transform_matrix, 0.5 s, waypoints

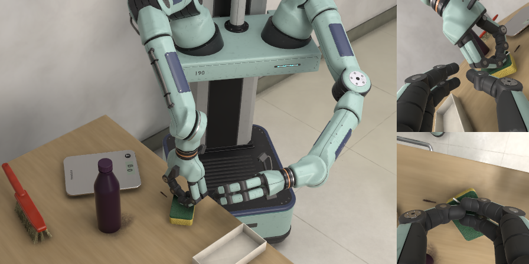R 687 -325 34, -2 -2 -100, 78 63 -3, 0, tips 0 -7 159, 15 5 160, -15 4 160. L 754 -231 101, 16 -99 -2, -73 -10 -67, 11, tips 0 18 177, 15 -16 178, -15 -16 178. Camera 1993 -596 1390, -75 18 -64, 20 98 4
right matrix: -0.631 0.775 -0.024 0.687 0.776 0.631 -0.016 -0.325 0.003 -0.029 -1.000 0.034; gripper: 0.000; thumb: 0.000 -0.007 0.159; index: 0.015 0.005 0.160; middle: -0.015 0.004 0.160
left matrix: -0.663 -0.732 0.156 0.754 -0.123 -0.100 -0.987 -0.231 0.738 -0.674 -0.024 0.101; gripper: 0.011; thumb: 0.000 0.018 0.177; index: 0.015 -0.016 0.178; middle: -0.015 -0.016 0.178

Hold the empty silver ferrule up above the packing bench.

right matrix: -0.543 0.839 -0.032 0.687 0.840 0.543 -0.003 -0.326 0.015 -0.028 -0.999 0.047; thumb: 0.000 -0.004 0.157; index: 0.015 0.002 0.159; middle: -0.015 0.001 0.159
left thumb: 0.000 0.017 0.176
